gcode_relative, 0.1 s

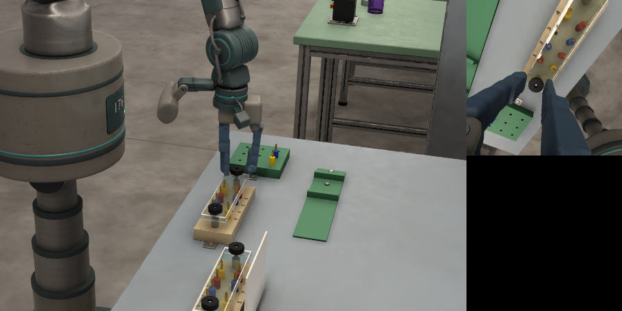R 454 -251 71, 1 0 -100, -99 -12 -1, 33. Camera 601 -1638 752, -9 90 -43, 99 11 3

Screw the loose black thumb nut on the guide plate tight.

G91 G1 X2.2 Y-2.0 Z-0.4 A-0.1 B0.0 C9.6 S32.6
